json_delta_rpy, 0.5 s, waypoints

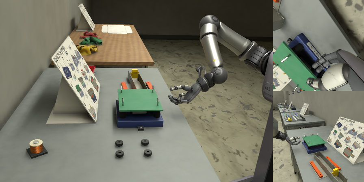R 541 -131 103, 96 -28 9, 8 -2 -100, 22, tips 12 22 105, 20 56 105, 5 57 105, -8 34 55. Base. Camera 1077 739 522, -37 -85 -38, -92 38 4

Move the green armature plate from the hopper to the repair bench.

{"arm": {"position": {"x": 52.7, "y": -16.5, "z": -25.0}, "rotation": {"roll": 0.0, "pitch": 0.1, "yaw": 0.0}, "grip": 0.28, "thumb": {"thumb_x": 0.5, "thumb_y": -0.3, "thumb_z": -0.2}, "index": {"index_x": -0.1, "index_y": 0.2, "index_z": 0.3}, "middle": {"middle_x": 0.0, "middle_y": -0.3, "middle_z": 0.7}, "ring": {"ring_x": 0.0, "ring_y": 0.0, "ring_z": 1.0}}, "base": {"forward": 0.1, "left": 0.0, "turn_left": 0.0}}
